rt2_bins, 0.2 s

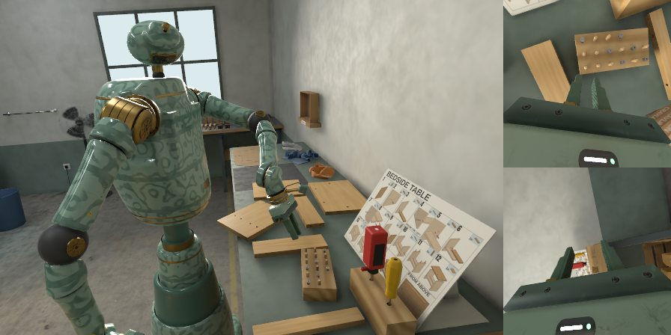R 167 -504 828, 97 -26 -1, -1 1 -100, 50. L 459 -105 929, 39 -16 -91, -35 -94 1, 19. Base. Camera 444 -917 1443, -13 94 -32, 99 12 -7

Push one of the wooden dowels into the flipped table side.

0 128 128 128 128 128 128 139 128 128 128 128 128 128 210 137 99 125
